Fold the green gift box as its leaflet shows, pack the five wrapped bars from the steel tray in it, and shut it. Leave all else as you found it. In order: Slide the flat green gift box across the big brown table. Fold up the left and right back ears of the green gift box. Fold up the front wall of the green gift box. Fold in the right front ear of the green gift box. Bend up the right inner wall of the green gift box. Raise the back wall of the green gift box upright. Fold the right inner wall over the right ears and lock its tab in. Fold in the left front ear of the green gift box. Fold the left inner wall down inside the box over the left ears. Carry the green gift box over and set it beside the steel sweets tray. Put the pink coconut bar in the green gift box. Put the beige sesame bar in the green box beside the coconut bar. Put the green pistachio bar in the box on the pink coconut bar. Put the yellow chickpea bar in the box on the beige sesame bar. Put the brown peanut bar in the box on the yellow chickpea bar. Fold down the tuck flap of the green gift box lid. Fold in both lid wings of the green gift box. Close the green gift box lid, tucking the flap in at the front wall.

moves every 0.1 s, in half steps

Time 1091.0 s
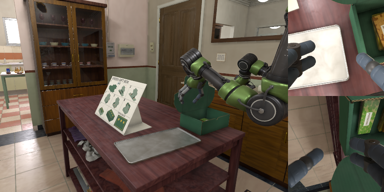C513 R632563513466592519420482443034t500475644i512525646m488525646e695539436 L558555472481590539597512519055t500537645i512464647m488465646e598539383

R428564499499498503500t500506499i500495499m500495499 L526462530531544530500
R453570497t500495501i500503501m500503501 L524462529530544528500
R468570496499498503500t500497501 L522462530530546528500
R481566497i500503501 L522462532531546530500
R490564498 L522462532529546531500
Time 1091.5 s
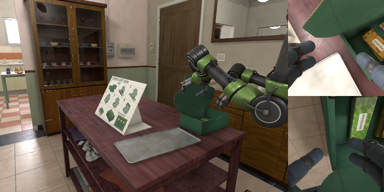C513 R620577513465592518421481442035t500474645i512525646m488525646e691539438 L562546479480574565594533492055t500537645i512464647m488465646e600539381

R497560497 L522462532529544531500
R501554497 L522462530527544532500
R501538497 L521462532527544532500
L521462532527544532500
L521464532527546532500
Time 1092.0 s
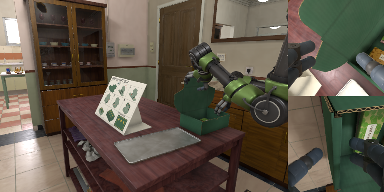C513 R620587513464592518421480442036t500473646i512526646m488526646e692539437 L567537487490554583577557472055t500537645i512464647m488465646e600539382

L521464532527546532500
L521464532525546533500
L521462532525544533500
L519462533525544533500
L515466535522544532500
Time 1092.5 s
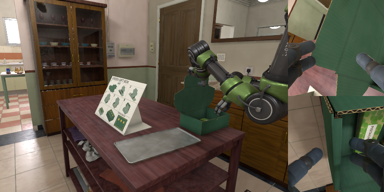C513 R620587513464592518421480442036t500473646i512526646m488526646e692539437 L572529494509537592550579464055t500537645i512464647m488465646e597538386

L506472543518540527500
L494480551511532521500
L480492559503522512500
L470506561496512506500
L470522552491508500500
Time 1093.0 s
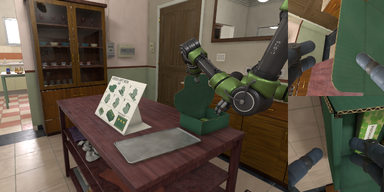C513 R620587513464592518421480442036t500473646i512526646m488526646e692539437 L570525506525533591530587461055t500537645i512464647m488465646e590535398

L476534539488506498500
L485542522488504498500
L491544510491504500500
L497532503
hold
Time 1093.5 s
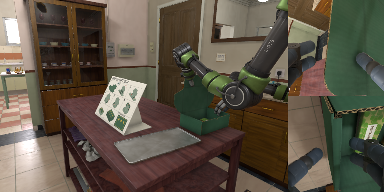C513 R620587513464592518421480442036t500473646i512526646m488526646e692539437 L567532511529538588529584454055t500537645i512464647m488465646e587533404

hold
hold
Rt500505500i500496500m500496500 L502504499t500496500i500505499m500504500
Rt500506500i500495500 L503504501t500495500m500505500
Rm500496500 L503506501503500501500i500505500
Rt500506500i500495500m500496500 L504506498503500503500t500495500i500504500m500505500
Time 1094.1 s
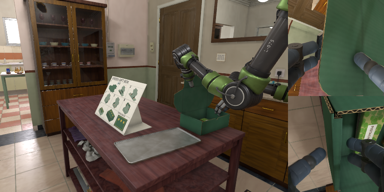C513 R620587513464592518421480442028t500477646i512522647m488523646e692539437 L567534512529539588529584454049t500534645i512468646m488468646e587533403

Rt500506500i500495500m500496500 L506508493506500504500t500495500i500504500m500505500
Rt500506500i500495500m500496500 L508506488509500505500t500495500i500505500
Rt500506500i500495500m500496500 L509508485511500506500t500495500m500504500
Rt500506500i500495500m500496500 L512510482513500510500t500495500i500504500m500504500
Rt500501499i500495500m500496500 L512512482516500511500t500495500i500504500m500504500
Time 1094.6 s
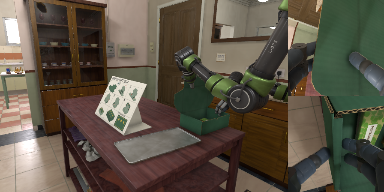C513 R620587513464592518421480442014t500485646i512515647m488517646e692539437 L568535510527534590525588459036t500526645i512472647m488474646e590535399

Rt500500499i500495500m500496500 L514514481518500512500t500495500i500501500m500504500
Ri500495500m500496500 L512516482520500511500t500495500m500504500
Ri500495500m500496500 L512518482521500513500t500496500m500504500
Ri500495500m500496500 L512522482522500515500t500496500i500501499m500504500
Ri500499500m500495500 L512524482524498516500t500496500i500502499m500504500
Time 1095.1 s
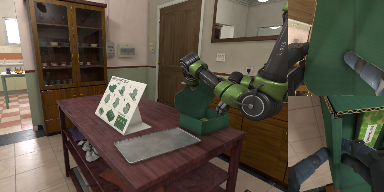C513 R620587513464592518421480442009t500484646i512509647m488512646e692539437 L570537506525523594517595472029t500520645i512467647m488479646e596538389

Rm500495500 L511526484525498517500t500496500i500502499m500499500
Rm500495500 L509530485528500519500t500496501i500501500
Rt500505498i500495498m500497499 L508536488530500520500t500496501i500501500
Rt500515493i500487494m500490495 L507538491533500521500t500496501i500501500m500501500
Rt500525487i500480490m500482490 L508540492536500522500t500495500i500501500m500502500
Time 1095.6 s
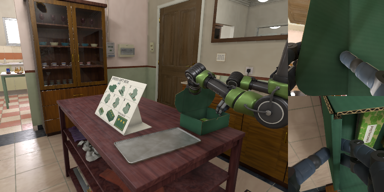C513 R620587513464592518421480442006t500485645i512508647m488508647e692539438 L572541504523505597504600494032t500514646i512459647m488470647e602539379

Rt500527486i500478489m500480489 L506542493538500523500t500491496i500510499m500511498
Rt500525486 L504536494539500524500t500482490i500520497m500522495
L501526497539500524500t500477485i500527495m500528492
L502520499539500524500t500483489
Rt500524487 L500520500541500524500t500489494i500520495m500519493
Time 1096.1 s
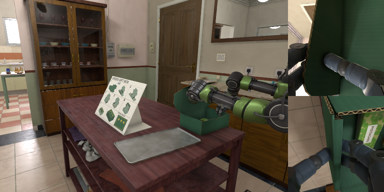C513 R620587513464592518421480442004t500487644i512508646m488507646e692539438 L573546503525482595486597522000t500494635i512472645m488483644e606540372

L497520499541498524500t500492497i500517496
L498518501540498526500t500491496
R502500499 L496516502540498526500t500490495i500517495m500517493
L497514503540500526500t500489494i500518495m500518493
L494512502536498522500
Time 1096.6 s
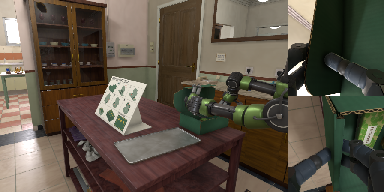C513 R620587513464592518421480442004t500487644i512508646m488507646e692539438 L572548503529462588472584546000t500494637i512472646m488484645e605540374

L494508502530498520500
L498504501519498514500
hold
hold
hold
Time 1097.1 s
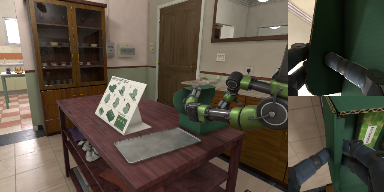C513 R620587513464592518421480442004t500487644i512508646m488507646e692539438 L572550504533452581463573558000t500495638i512472646m488485646e603539377

Lt500488492
L499498498
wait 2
Rt500512495i500488495m500489495 L507486491493500494500t500494497i500509498m500509497
Rt500499500i500499500m500499500 L511474484482500488500t500500501i500501500m500501500
Rt500499500i500501500m500501500 L510468483472500481500t500502500i500499500m500499500
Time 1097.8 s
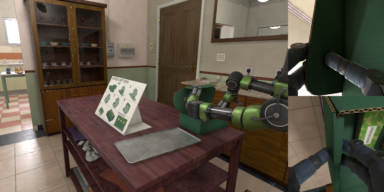C513 R620587513464592518421480442006t500485644i512509647m488508646e692539437 L573547502531456584467578553001t500495638i512470647m488484646e605540375

Rt500498500i500503500m500503500 L507468491467500479500t500503500i500498499m500497499
Rt500497500i500504500m500504500 L501472497464500477500t500504500i500497499m500496499
Rt500491500i500512499m500512500 L497474503461500476500t500516504i500493499m500492500
Rt500483501i500518499m500518500 L494474507461500476500t500531507i500489500m500486501
R500496500t500488501i500515500m500515500 L493474509461500476500t500535506i500488500m500489501
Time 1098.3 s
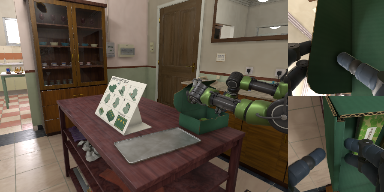C513 R620587513464592518421480442031t500474645i512522646m488522646e692539437 L573542503525476594482594529032t500517643i512462647m488473646e607539371

R503478497t500494501 L493476509462500477500t500522504i500493500m500496501
R506454498500498500500 L491480504466498478500t500507501i500501500
R512436502500492500500i500501500 L489488479476498484500t500498501i500506500m500502500
R519428509503482501500 L484498448i500508500
R531428515507468501500 L480506424i500508500
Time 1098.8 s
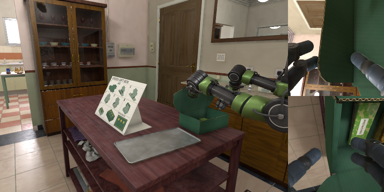C513 R622576514463592516425481437040t500471646i512528647m488528646e692539437 L570539499522492597494599510045t500529646i512463647m488472647e606540373

R539430520510456502500 L477508416499502503500i500508500
R545432524511450504500 L473508429500512515500i500507500
R545434528511446504500 L475506448498520529500i500506500
R543436529512446503500 L471504464496528541500
R538438532512446502500 L473502473494530546500
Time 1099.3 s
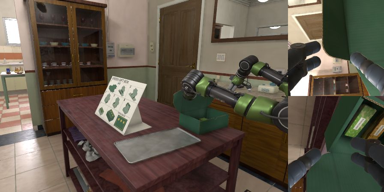C513 R631561519456590507454485412040t500471646i512528647m488528646e696539436 L564540486535498594478597510040t500529646i512471647m488472647e608539370

R525442537512446502500 L471502473495532548500
R509446542512446503500 L471502473495532548500
R488454549512446503500 L469502474495532548500
R471460554511446504500 L470502476495532548500t500501500
R458466560511446504500 L469502479495532548500
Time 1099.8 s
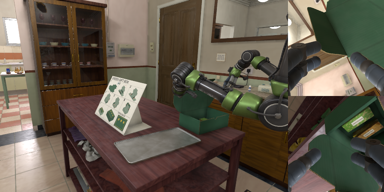C513 R629550529454589496493492401040t500471646i512528647m488528646e692538444 L558541481553518583448584516040t500529646i512472647m488472647e601539377

R454468564511446504500 L470502482495532548500
R453468562512446503500 L473502488493532549500
R456468559512448503500 L475500493493530549500
R469478540508464503500 L478502499495530548500
R485488520 L478502505495532548500
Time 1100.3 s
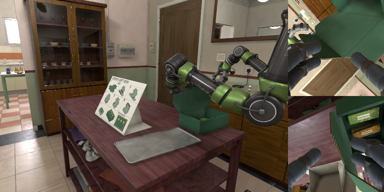C513 R620544541455588486528499404040t500471646i512528647m488528646e685533461 L552542479560542568426562528040t500529646i512472647m488472647e594538383

L481502512495532548500
L482502519495532548500
L485502526494532546500
L485500531495532548500
R502502499 L487502534495530548500
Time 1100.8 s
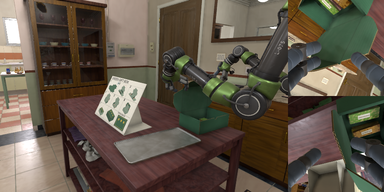C513 R620544541455588486529499404040t500471646i512528647m488528646e684533462 L548543483557563553418538543040t500529646i512472647m488472647e588536391

L487502536495530548500
L487502536495530548500
L489502535495532548500
L489502535495532548500
L488504533494530546500
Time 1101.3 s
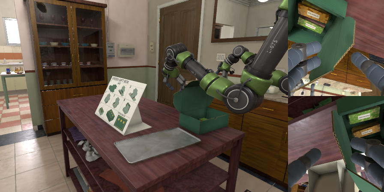C513 R620544541455588486529499404040t500471646i512528647m488528646e684533462 L545544491539584537423508563040t500529646i512472647m488472647e585534398

L493502523496520532500
hold
hold
hold
L501502497500500500500
hold
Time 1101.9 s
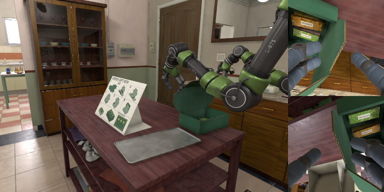C513 R620544541455588486529499404040t500471646i512528647m488528646e685533462 L544544494532588534427501568040t500529646i512472647m488472647e585533401

R502510495503502503500 L505510507503502503500
R502528488509506505500 L511522519509506505500
R498540486511508506500 L516536528511508506500
R493544488509506505500 L517542525509508505500
R485542491 L518544521
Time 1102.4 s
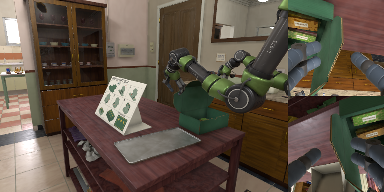C513 R620549540452587492525505403040t500471646i512528647m488528646e687535456 L546549498531588537430495571040t500529646i512472647m488472647e587534399

R482542495 L517544519
R483532496 L513536516
L508522508
R497508497
hold
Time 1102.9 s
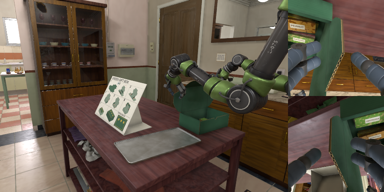C513 R617555540452587492525505403040t500471646i512528647m488528646e687536454 L548555501531588537430495572040t500529646i512472647m488472647e589535399

hold
hold
Rt500504500i500496500m500496500 Lt500495500i500504500m500504500
Rt500505500i500495500 Li500505500m500505500
Rt500505500i500495500m500495500 Lt500495500i500505500m500505500
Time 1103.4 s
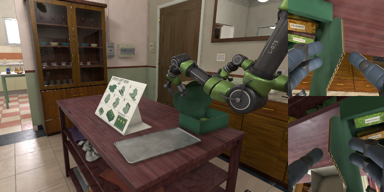C513 R617555539452587492525505403033t500474646i512525647m488525646e687536454 L548555501531588537430494572033t500525646i512475647m488475647e589535399

Rt500505500i500495500m500496500 Lt500495500i500505500m500505500
Rt500505500i500495500m500496500 Lt500495500i500505500m500505500
Rt500505500i500495500m500496500 Lt500495500i500505500m500505500
Rt500505500i500495500m500496500 Lt500495500i500505500m500505500
Rt500505500i500495500m500496500 Lt500495500i500505500m500505500
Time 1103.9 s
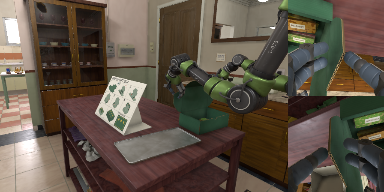C513 R617555539452587492525505403020t500481645i512518647m488519646e687536454 L548555501531588537430494572019t500519646i512482647m488482647e589535399

Rt500505500i500495500m500496500 Lt500495500i500505500m500505500
Rt500505500i500495500m500496500 Lt500495500i500505500m500505500
Rt500505500i500495500m500496500 Lt500495500i500505500m500505500
Rt500505500i500495500m500496500 Lt500495500i500505500m500505500
Rt500505500i500495500m500496500 Lt500494500i500505500m500505500
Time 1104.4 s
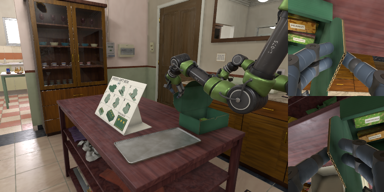C513 R617555539452587492525505403007t500489646i512511647m488514646e687536454 L548555501531588537430494572005t500511646i512489647m488489647e589535399

Rt500505500i500495500m500496500 Lt500494500i500505500m500505500
Rt500505500i500495500m500496500 Lt500499500i500505500m500501500
Rt500500499i500495500m500495500 Lt500495498i500503499m500505498
Rt500510495i500493497m500493497 Lt500485492i500510495m500514494
Rt500520489i500486492m500485493 Lt500475485i500517490m500521489
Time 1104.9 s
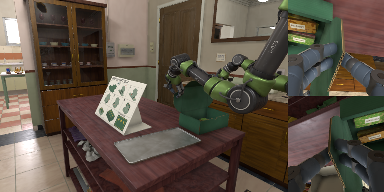C513 R617555539452587492525505403000t500491645i512506647m488510647e687536454 L548555501531588537430495572000t500508645i512494646m488490647e589535399

Rt500528483i500481488m500480489 Lt500473483i500519489m500523488
Rt500526484
Ri500480489m500480490
hold
Lt500475485
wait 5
R503500497500504500500 L501500497500496500500
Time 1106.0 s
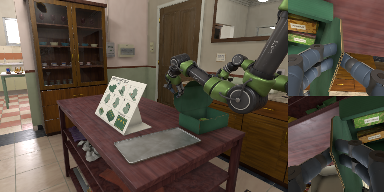C513 R617555539452587492525505403000t500493644i512506646m488509646e687536454 L548555501531588537430495572000t500507645i512494646m488491646e589535399

R505500491498516501500 L504500494499484498500
R509500485496528500500 L510500487498472494500
R509500481492538501500 L512500482497462493500
R508500479492542501500 L515500480497458493500
R507500477490542502500 L516502482498458490500
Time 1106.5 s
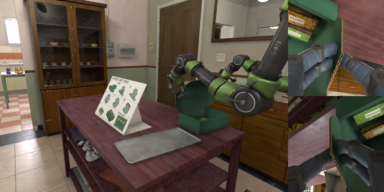C513 R618555536450587499503501400000t500494644i512506646m488510646e688537450 L550555498526587542416499554000t500507645i512495645m488491646e592536396

R506502478490542502500 L518502486498458490500
R503502477491542504500 L519502488498456490500
R500502476491544504500 L520502487498456490500
R499500477491544504500 L521502489500458489500
R496500476491542504500i500481490m500479489 L522502490500458489500
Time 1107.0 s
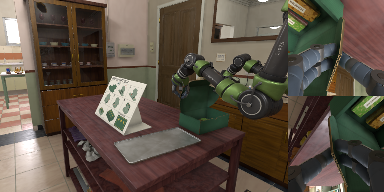C513 R618555532449586509472493404000t500494644i512506646m488510646e689538445 L553555496518586548404506525000t500507644i512495645m488491646e596537392

R494502476492542506500 L523502492500458489500
R494502476492542506500 L525502493502458488500i500518491m500523488
R491502475493542509500 L528502494504458489500
R493504473494540511500 L530504494507460491500
R492506466498540516500 L533508490512462493500
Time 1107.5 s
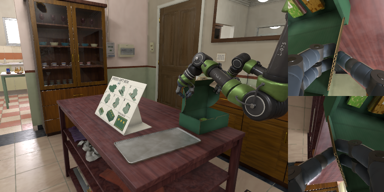C513 R617556528449584521444486418000t500494644i512506646m488510646e690538442 L558556494508584554401513495000t500506644i512494646m488492646e599538390

R492510462504538518500 L536510487517462495500
R494512461510536522500t500523486 L539514485523464497500
R496514460513532525500 L539516485527466497500
R496518460514530527500 L537520484530470500500t500476486i500520489
R496520460516528528500 L536522482533472501500
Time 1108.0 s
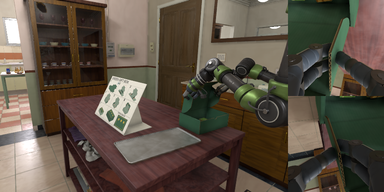C513 R616558520444573540427481434000t500494644i512507646m488509646e697539433 L564558491494573568406518472000t500506644i512492646m488493646e604539379

R498524461519522529500t500523487i500479489m500479489 L533526481535478505500
R504528463525516528500 L532530479538484507500t500477486i500522488
R509532466532508528500 L528536475539492514500
R512538467535502524500t500522487i500478488 L525540472538500518500
R515540469538498523500 L520544472538504523500
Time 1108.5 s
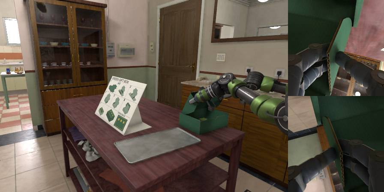C513 R618564514438551559425480437000t500494644i512507646m488509646e710539424 L569563487481551584407519468000t500506644i512492646m488493646e607539362

R514542472539496520500 L519548472536506523500
R512546473540496522500 L517550475536504523500
R511544476537496521500 L517550479536504522500
R505532481526496515500 L513538485526504515500t500478488i500523488
R502518488
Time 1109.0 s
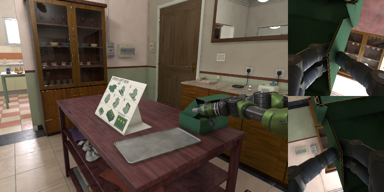C513 R620571510432527568428487432000t500494644i512507646m488508646e720537420 L572571482477526594405513473000t500506644i512492646m488493646e607537351

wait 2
Rt500522488i500477487
hold
Rt500511495i500488495m500490495
Rt500500499i500499500m500499500
Rt500499500i500501500m500502500
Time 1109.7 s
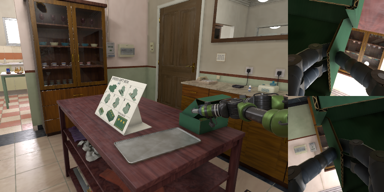C513 R620572509431525568428487432000t500493644i512508647m488509646e720537420 L572571482477525594404513474000t500506644i512492646m488493646e607537350

Rt500498500i500503500m500503500
Rt500497500i500504500m500504500 Lt500478488i500524487
Rt500492500i500509499m500508500
Rt500481500i500516499m500516500
Rt500471500i500523500m500523500
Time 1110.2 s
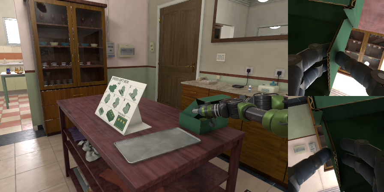C513 R620572509431525568428488431017t500483644i512517646m488517646e720537420 L572571482477525594404513474000t500506644i512492646m488492646e607537350

Rt500463498i500527500m500527500
Rt500474500i500525500m500525500
Rt500487501
hold
Rt500501501
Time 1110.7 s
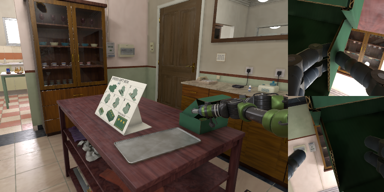C513 R620572509431525568428488431081t500449645i512547647m488547647e720537420 L572571482478525594404512474000t500506644i512492646m488492647e607537350

Rm500501500
hold
Lt500479489m500522487
R507504491
R517506475
R529508457
R541510443
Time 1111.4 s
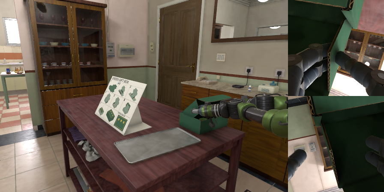C513 R622572506431526568428488431081t500450646i512548646m488548647e723536419 L572571482478525594404512474000t500506644i512492646m488492646e607537350

R553504446498500494500
R567492464494502481500
R576476493485502465500
R578464519479500452500
R560452528473496448500
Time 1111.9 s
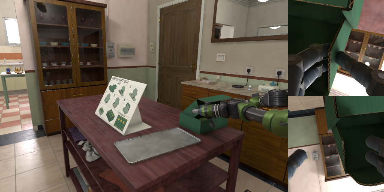C513 R636570500437542566426495433081t500450646i512548646m488548647e734531414 L572572482478525594404512474000t500506644i512492646m488492646e607537350

R533440525471492447500
R501428517469486448500
R476420506467480449500
R462416499466474452500
R455416498465470454500 Li500524486m500523487
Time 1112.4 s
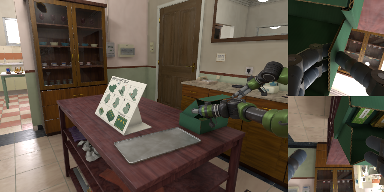C513 R638557503452573549432505427080t500450646i512548646m488547647e720536416 L572571482478525594404512474000t500506644i512492646m488492646e607537351

R450424496464466457500m500504500
R443436494465462459500m500508500
R434456489466458462500m500512500
R426478486468456466500m500516500 Li500526485m500519489
R419496485469454470500m500520501
